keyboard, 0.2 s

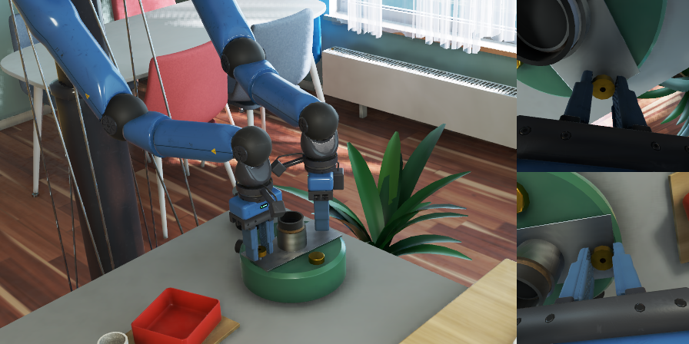R -53 815 1291, 0 100 0, -78 0 -62, 26. L 77 816 1389, 0 100 0, 9 0 100, 27. Base. Camera 912, -3 45 89, 100 7 0

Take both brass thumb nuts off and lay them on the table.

R> a7 r16 s1 x26 L> a1 r16 w6 x27
